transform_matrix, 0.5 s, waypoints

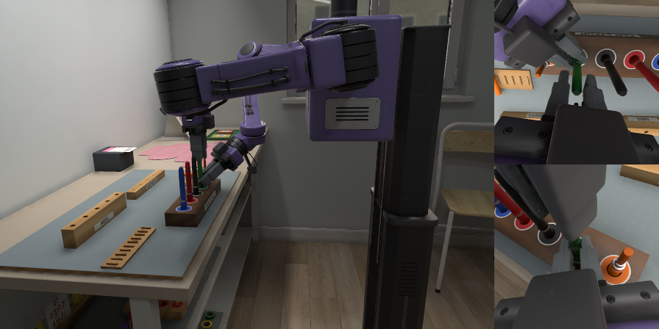R 420 -54 868, 64 51 -57, 62 -78 0, 14. L 427 -49 942, 0 0 -100, 16 99 0, 22. Base. Camera 158 915 1183, 13 -96 -26, -99 -13 -3
right matrix: 0.450 0.621 0.642 0.420 0.353 -0.784 0.511 -0.054 0.820 -0.004 -0.572 0.868; gripper: 0.014
left matrix: -0.987 0.158 -0.003 0.427 0.158 0.987 -0.001 -0.049 0.002 -0.002 -1.000 0.942; gripper: 0.022
base: 0.000 0.000 0.000

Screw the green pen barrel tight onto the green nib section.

right matrix: 0.449 0.622 0.642 0.420 0.352 -0.783 0.513 -0.054 0.821 -0.005 -0.570 0.867; gripper: 0.000
left matrix: -0.483 -0.875 -0.007 0.426 -0.876 0.483 0.000 -0.049 0.003 0.006 -1.000 0.942
